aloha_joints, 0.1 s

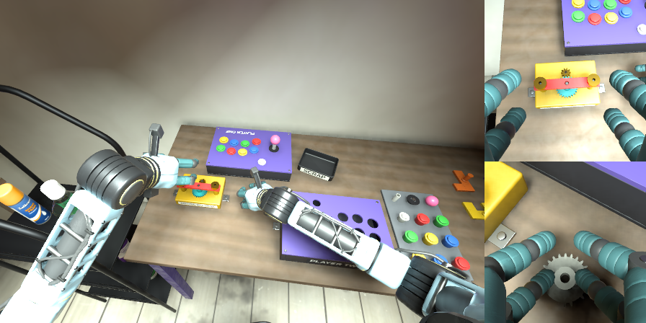R joints 18 28 -51 98 6 -51 128, 520 -81 39, 64 22 -74, 33 -94 0, 13, tips 19 -15 131, 19 15 131, -19 16 132, -19 -17 132. L joints 17 25 -29 132 16 -90 115, 486 107 248, 65 -21 -73, -30 -95 0, 69, tips 18 43 131, 19 -43 131, -19 -43 131, -19 43 131. Torso joints 786. Base. Head -7 50. Camera 129 -9 681, 63 -8 -77, -12 -99 0
[0.294, 0.431, -0.512, 2.299, 0.287, -1.571, 2.016, 0.62, 0.018, 0.043, 0.131, 0.019, -0.043, 0.131, -0.019, -0.043, 0.131, -0.019, 0.043, 0.131, 0.306, 0.486, -0.885, 1.703, 0.112, -0.895, 2.231, 0.12, 0.019, -0.015, 0.131, 0.019, 0.015, 0.131, -0.019, 0.016, 0.132, -0.019, -0.017, 0.132, 0.786, 0.000, 0.000, 0.000, -0.120, 0.879]

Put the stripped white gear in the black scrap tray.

[0.294, 0.431, -0.512, 2.299, 0.287, -1.571, 2.016, 0.62, 0.018, 0.043, 0.131, 0.019, -0.043, 0.131, -0.019, -0.042, 0.131, -0.019, 0.042, 0.131, 0.310, 0.493, -0.880, 1.729, 0.122, -0.918, 2.227, 0.13, 0.019, -0.015, 0.131, 0.019, 0.015, 0.131, -0.019, 0.013, 0.131, -0.019, -0.014, 0.131, 0.786, 0.000, 0.000, 0.000, -0.119, 0.879]
